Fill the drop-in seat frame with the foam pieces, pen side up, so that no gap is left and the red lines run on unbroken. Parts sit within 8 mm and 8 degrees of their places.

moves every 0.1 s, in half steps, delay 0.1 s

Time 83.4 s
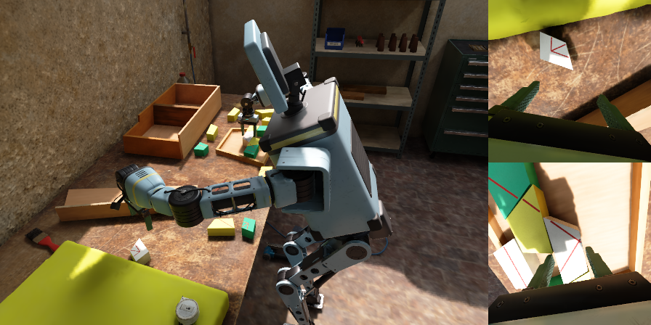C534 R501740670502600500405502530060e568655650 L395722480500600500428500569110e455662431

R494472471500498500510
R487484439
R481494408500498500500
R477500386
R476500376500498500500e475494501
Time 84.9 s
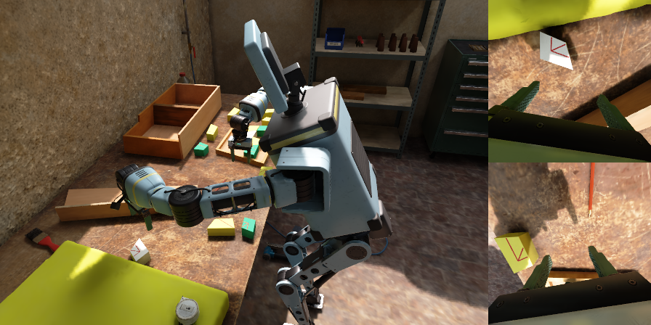C534 R490734589500600500403500525070e537653644 L395722480500600500428500569110e455661431

R501500371e397514437
R503500370500498500500e396512423
R505500370498496501500e401512411
R507500369498496501500
R510500373
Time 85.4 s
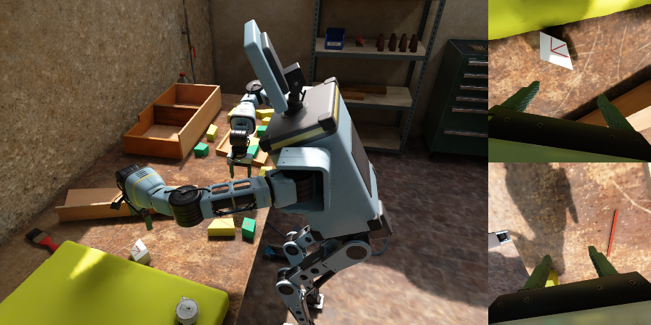C534 R490734554501600500403501522070e509656625 L395723480500600500428500569110e455662431

R514500372500498500500
R516500371
R517500373500498500500e447514378
R518500372498496501500
R521500374
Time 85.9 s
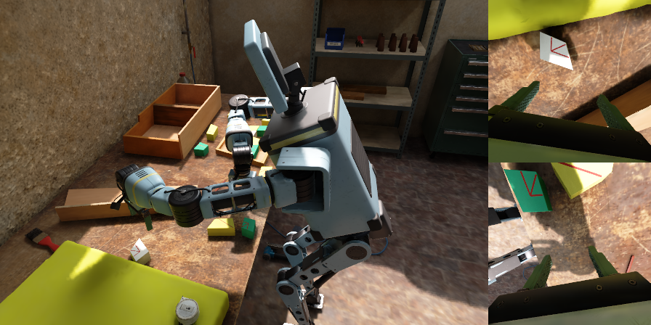C534 R494734519501600500402501521070e490662595 L395722480500600500428500569110e455661431

R521500388500498500500
R519500405
R512506439
R506514469498498501500
R502512491
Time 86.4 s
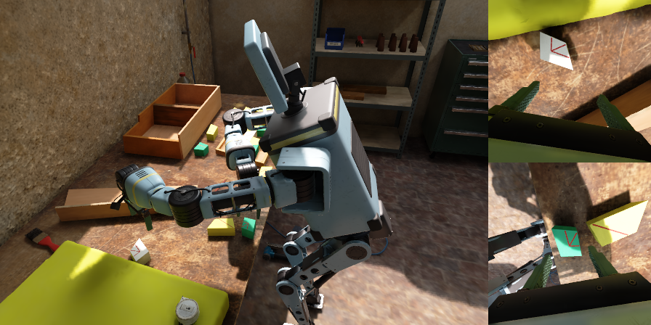C534 R499734492501600501402501519070e486666567 L395722479500600500428500569110e455661431

hold
hold
R498514501
R496528499500502500500
R496536501
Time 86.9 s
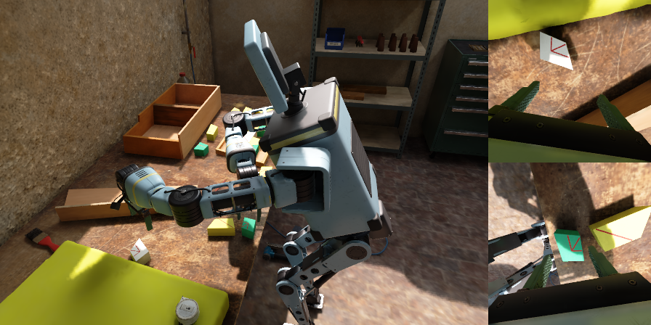C534 R499737491501600500402501518070e486667566 L395722480500600500428500569110e455661431

R498536501
R500530500
R500522500
R500512500
R500506500
